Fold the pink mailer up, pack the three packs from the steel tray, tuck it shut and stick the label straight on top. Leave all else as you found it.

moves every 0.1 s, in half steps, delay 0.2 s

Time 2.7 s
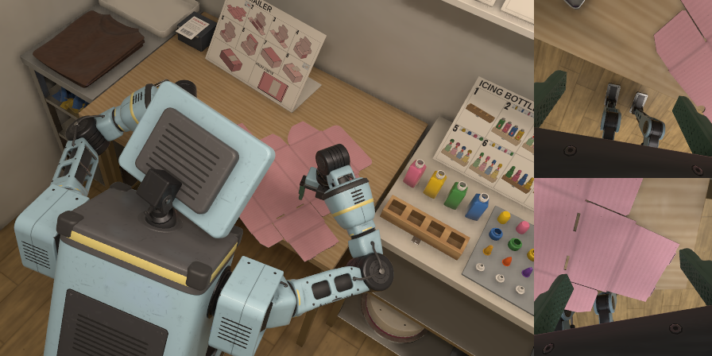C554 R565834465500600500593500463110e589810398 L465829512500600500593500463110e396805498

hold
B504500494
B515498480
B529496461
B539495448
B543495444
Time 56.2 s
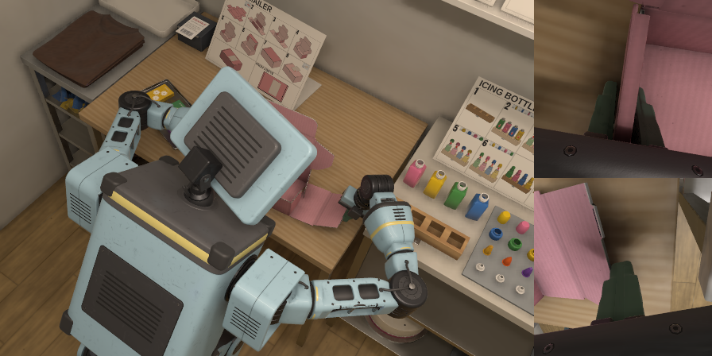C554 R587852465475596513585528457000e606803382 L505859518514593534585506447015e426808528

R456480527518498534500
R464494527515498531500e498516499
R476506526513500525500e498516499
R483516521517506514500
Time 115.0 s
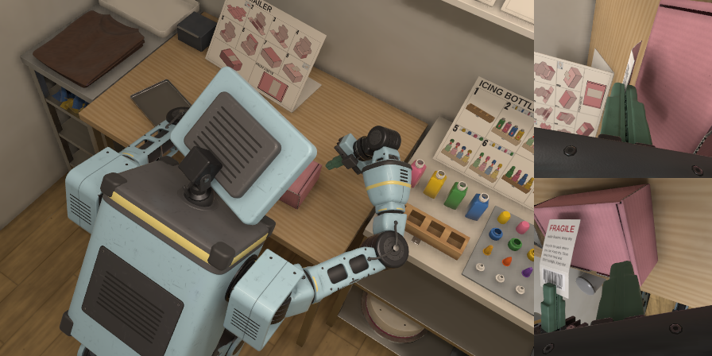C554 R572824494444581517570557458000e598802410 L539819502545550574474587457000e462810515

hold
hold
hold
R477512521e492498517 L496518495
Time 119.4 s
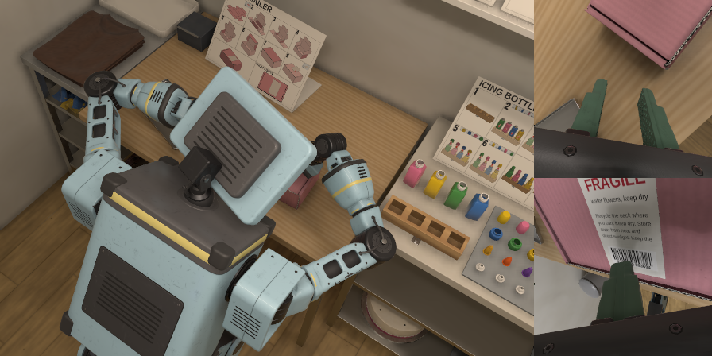C554 R537836497444581517570557457000e593809416 L495826517534588534487540409033e406789528

hold
hold
R501500502
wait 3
R540478478499500498500 L470492542483486507507
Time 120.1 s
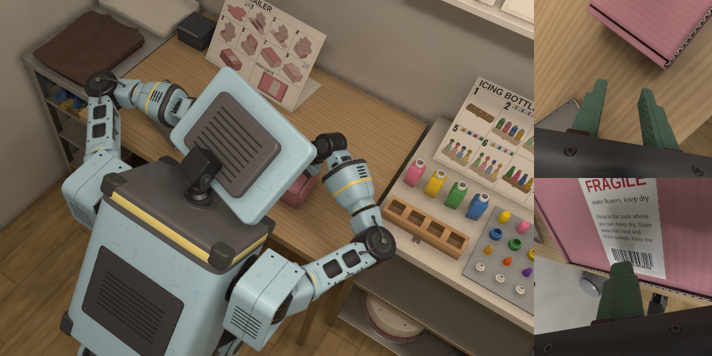C554 R537836497444581517570557457000e593809417 L495826517533588534487540409033e406789528

R580456458500498494514 L445486578470472511500
R602454450499496482500 L456486558477478507500e460492491
R608468448495492468521e528448459 L483496520e484492496
R614474448495492462500e523446464
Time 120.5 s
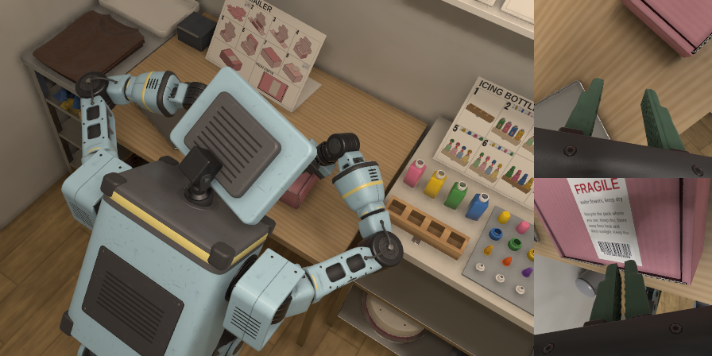C554 R548830492447583517572555458013e597807412 L488824527526593526497527404040e401789526

R616474448495492460513e520452461
R612476449494490458500e516458462
R605476453495490460500
R566484471495496476500
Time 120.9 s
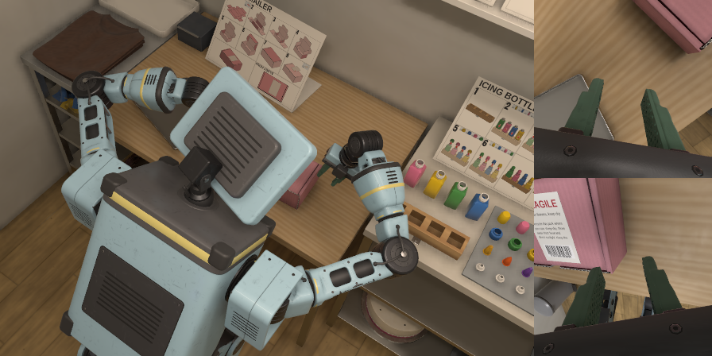C554 R573824481471595512587531461040e602796403 L487824528525594525498526404040e399788526

R524496489
R504502501499500498500
hold
R500500500
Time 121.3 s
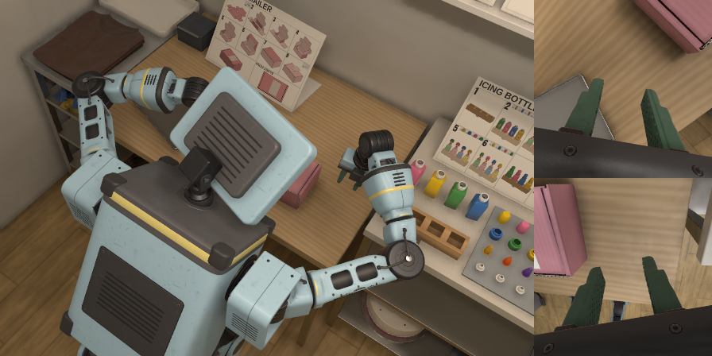C554 R584821476485598509591518463040e604792398 L487824528525594525498526404040e399788526

hold
hold
hold
hold
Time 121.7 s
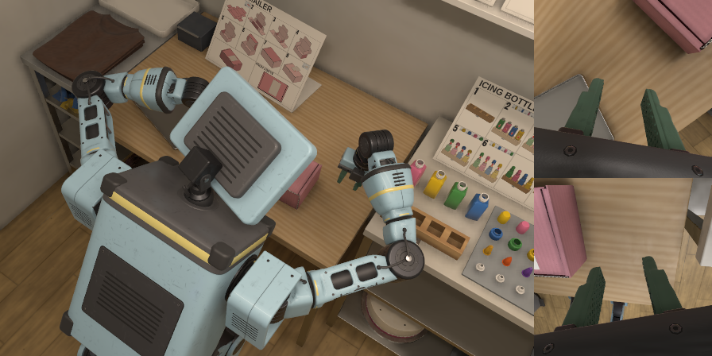C554 R584821476485598509591517464040e604792398 L487824528525594525498526404040e399788526

hold
hold
hold
hold
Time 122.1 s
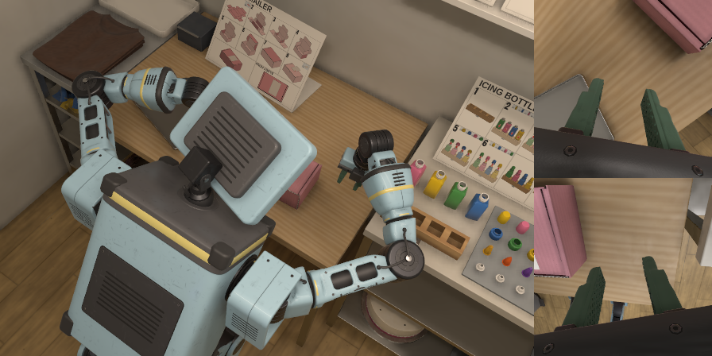C554 R584821476485598509591517464040e604792398 L487824528525594525498526404040e399788526

done
